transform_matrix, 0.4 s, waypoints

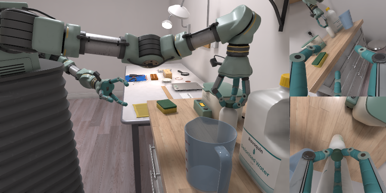R 450 -647 141, 0 0 -100, 61 -80 -1, 23, tips 0 -22 145, 16 9 144, -16 9 143. L 394 -191 80, 0 -99 -17, -100 0 0, 97, tips 0 57 146, 49 -28 147, -49 -28 147. Camera -176 -842 394, 70 62 -35, 66 -75 -3
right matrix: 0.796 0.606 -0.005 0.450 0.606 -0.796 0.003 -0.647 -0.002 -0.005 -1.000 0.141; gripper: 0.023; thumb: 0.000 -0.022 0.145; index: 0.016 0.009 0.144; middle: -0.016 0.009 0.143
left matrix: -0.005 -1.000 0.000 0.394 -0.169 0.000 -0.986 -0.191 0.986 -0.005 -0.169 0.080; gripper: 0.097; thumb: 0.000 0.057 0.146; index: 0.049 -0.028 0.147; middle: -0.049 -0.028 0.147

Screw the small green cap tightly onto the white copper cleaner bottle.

right matrix: 0.987 -0.164 -0.003 0.449 -0.164 -0.987 0.004 -0.647 -0.004 -0.004 -1.000 0.133; gripper: 0.009; thumb: 0.000 0.008 0.127; index: -0.016 -0.013 0.117; middle: 0.015 -0.012 0.118
left matrix: -0.004 -1.000 0.000 0.395 -0.169 0.000 -0.986 -0.191 0.986 -0.004 -0.169 0.080; gripper: 0.098; thumb: 0.000 0.057 0.147
